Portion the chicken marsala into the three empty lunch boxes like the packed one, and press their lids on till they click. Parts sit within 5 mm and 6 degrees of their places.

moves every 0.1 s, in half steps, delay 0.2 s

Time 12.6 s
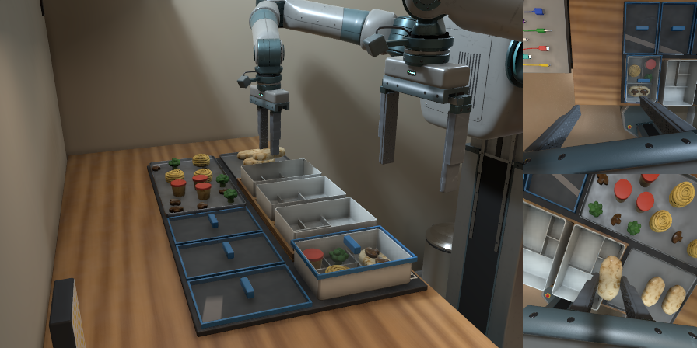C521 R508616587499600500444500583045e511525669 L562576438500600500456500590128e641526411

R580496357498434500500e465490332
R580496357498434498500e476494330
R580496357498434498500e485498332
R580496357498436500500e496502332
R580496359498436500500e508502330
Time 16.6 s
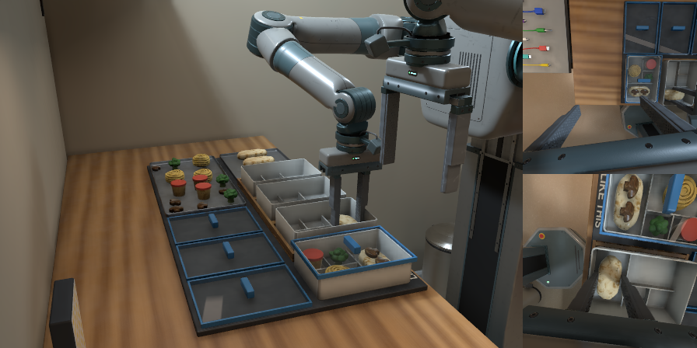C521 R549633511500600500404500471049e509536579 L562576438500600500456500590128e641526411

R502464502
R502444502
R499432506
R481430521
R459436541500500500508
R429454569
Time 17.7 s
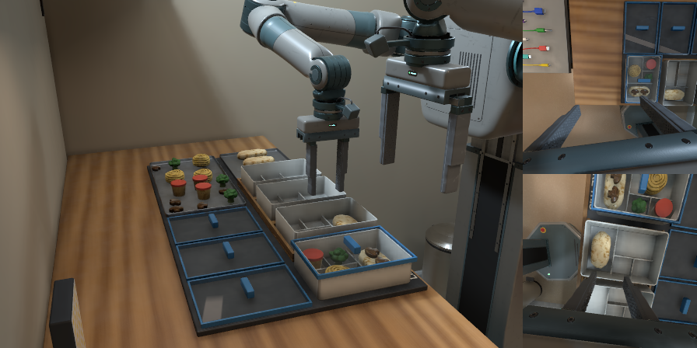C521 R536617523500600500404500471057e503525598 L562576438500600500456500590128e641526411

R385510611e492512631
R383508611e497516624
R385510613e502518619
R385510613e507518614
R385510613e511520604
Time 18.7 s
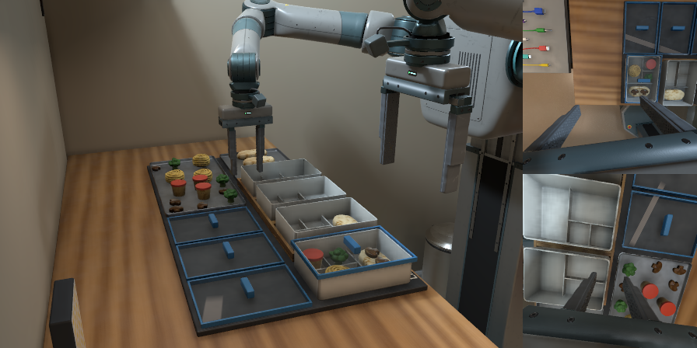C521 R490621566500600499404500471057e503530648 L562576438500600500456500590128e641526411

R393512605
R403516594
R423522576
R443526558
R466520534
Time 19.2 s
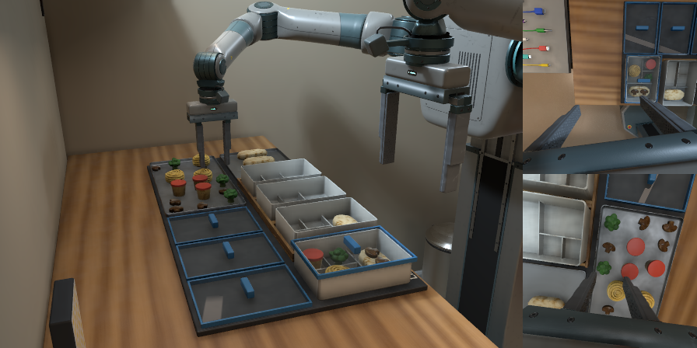C521 R467623587500600499404500471057e506534660 L562576438500600500456500590128e641526411

hold
R494502507
hold
hold
hold
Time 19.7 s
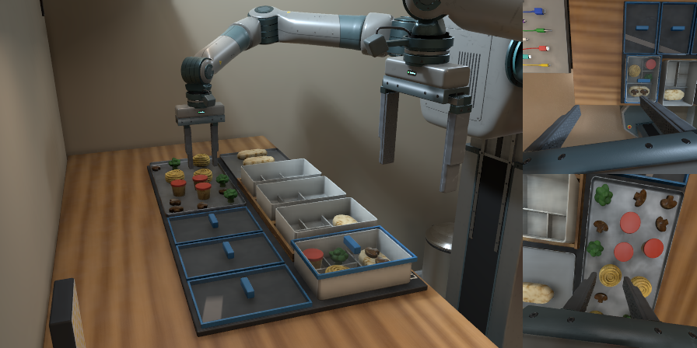C521 R460627594500600500404500471057e507537662 L562576438500600500456500590128e641526411

hold
hold
R502498498
hold
R502498498
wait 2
R502518500
R502538500e493512484
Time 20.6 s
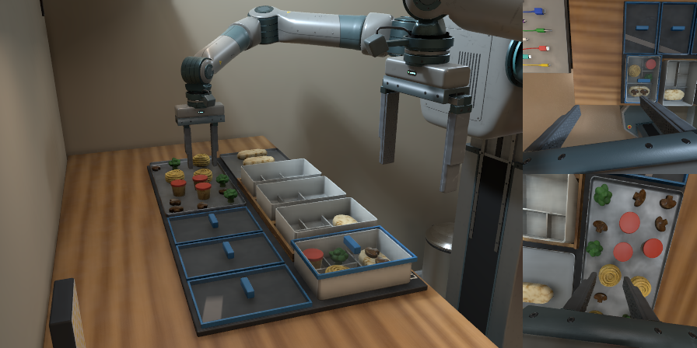C521 R460627594500600500404499471057e506537662 L562576438500600500456500590128e641526411

R502546500e491518482
R502542500
R502528500
R502514500500500500500
hold
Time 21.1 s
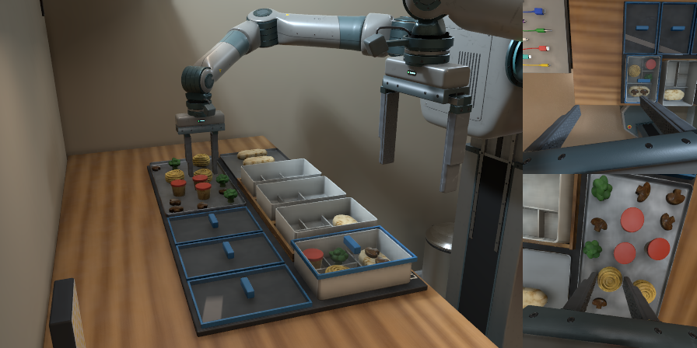C521 R460634594500600500404500471057e506539661 L562576438500600500456500590128e641526411

R502498500500500500497
hold
R502498500500500500497
hold
hold
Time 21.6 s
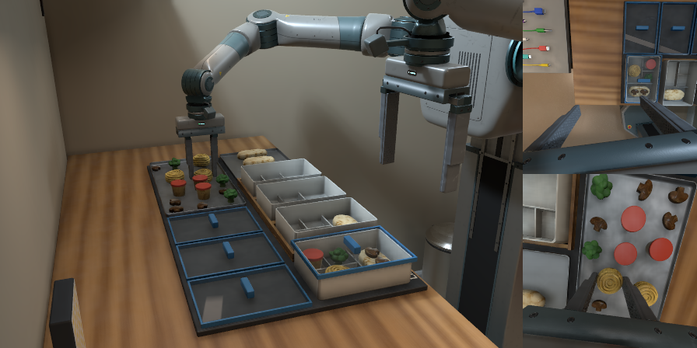C521 R460635594500600500404500471054e506540660 L562576438500600500456500590128e641526411

hold
R502486500
R502472500
R502456500
R505444497
R521438478
R538436453
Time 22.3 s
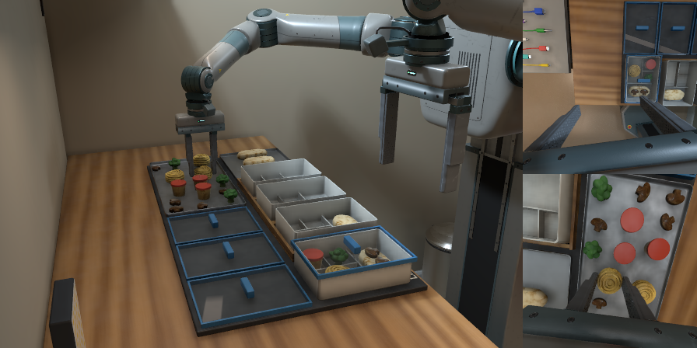C521 R460632594500600500404500471052e506538661 L562576438500600500456500590128e641526411

R562444417e488466457
R582458390e481470433
R594472370e477474414
R601482364e477482405
R604486362e477486393
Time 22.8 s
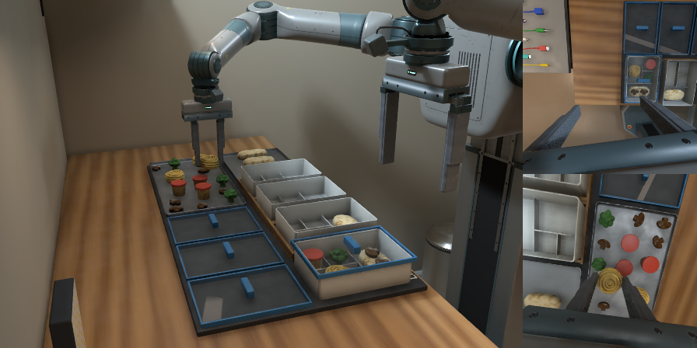C521 R467621583500600500404500471052e505532657 L562576439500600500456500590128e641526411

R604488362e480490388
R604490362e484490378
R604492362e489488373
R604492360
R604492360
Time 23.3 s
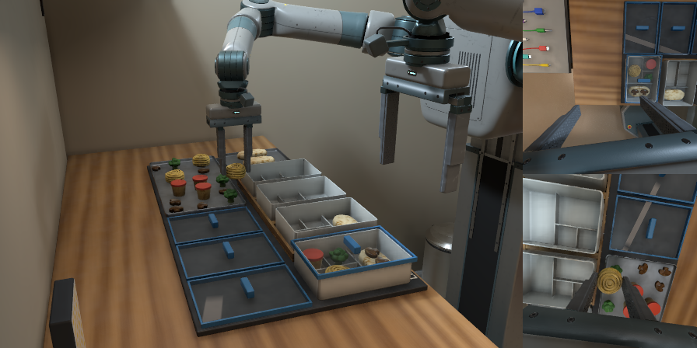C521 R487619556500600500404500471052e501529637 L562576438500600500456500590128e641526411

R606492362
R604492362
R604492362e524500354
R603492364e532500355
R597494373e539500361
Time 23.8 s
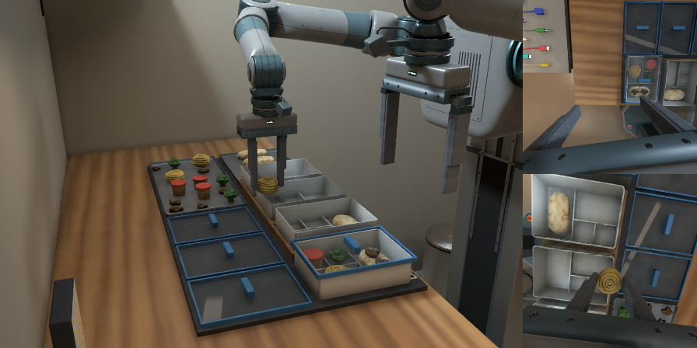C521 R507618528500600501404500471052e501527610 L562576438500600500456500590128e641526411

R589498385
R572506407
R555514430
R535514458
R517508479
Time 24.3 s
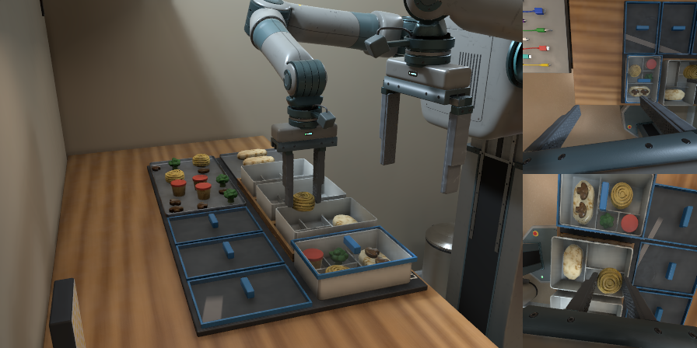C521 R525617503500600501404500471052e508527583 L562576438500600500456500590128e641526411

hold
hold
hold
hold
hold
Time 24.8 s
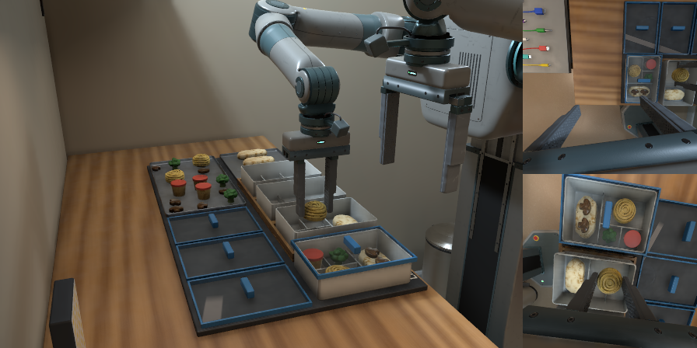C521 R529619497500600500404500471052e510529577 L562576438500600500456500590128e641526411

hold
R501498506
hold
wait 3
R502522502
R502546500
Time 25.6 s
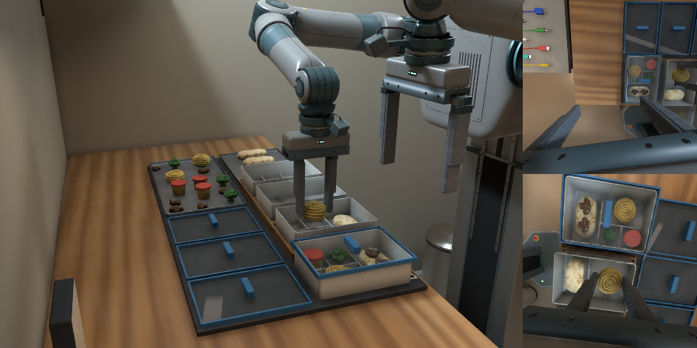C521 R529619498500600500404500471052e510529578 L562576438500600500456500590128e641526411

R502564500
R502568500
R502556502
R504544503
R502526502
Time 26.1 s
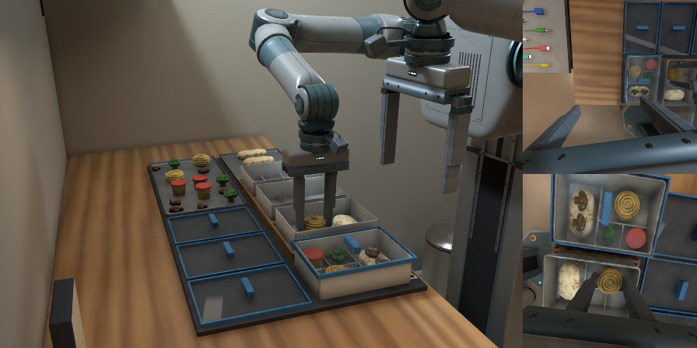C521 R529629497500600500404500471052e510534576 L562576438500600500456500590128e641526411

R502516502500500500506
hold
hold
hold
hold
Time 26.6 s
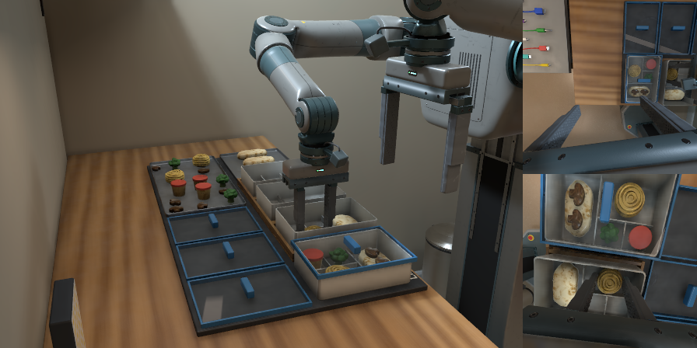C521 R529634497500600500404500471052e510538575 L562576438500600500456500590128e641526411

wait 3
R502480502
R502460502
R502436502
R499424506
R479422524
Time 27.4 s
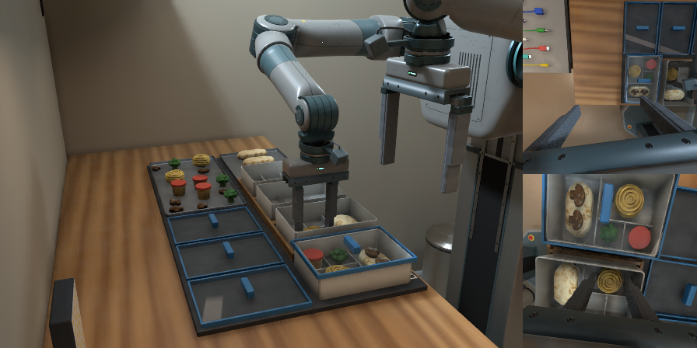C521 R529632497500600500404500471058e510537576 L562576438500600500456500590128e641526411

R455432548500500500489e482454556
R423452578
R400472602
R386492618
R379502622
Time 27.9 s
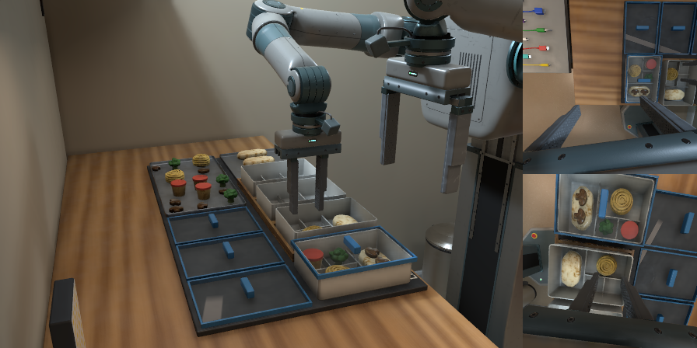C521 R524619503500600500404500471047e508528583 L562576438500600500456500590128e641526411

R379510624
R379512624500500500500
R379512624e483516611
R379512624e490512608
R379512624
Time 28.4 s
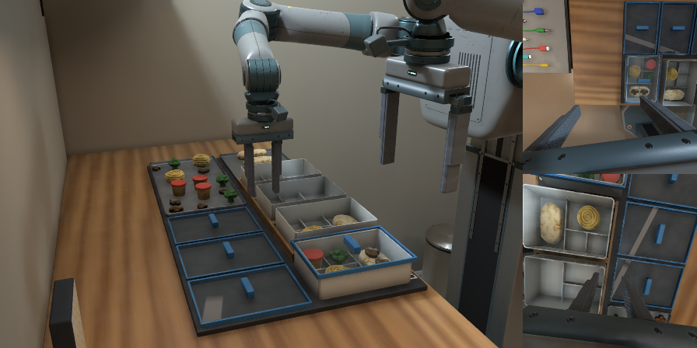C521 R500619526500600500404500471047e501529608 L562576438500600500456500590128e641526411

R379512624
R386514618
R396516607
R417522587
R438526565
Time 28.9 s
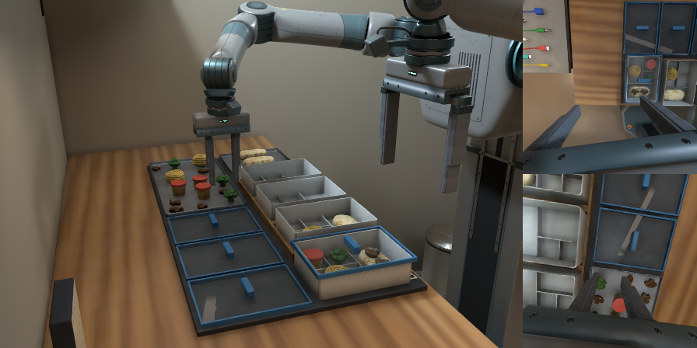C521 R476621549501600500404500471047e500532629 L562576438500600500456500590128e641526411

R461520541
hold
hold
hold
hold
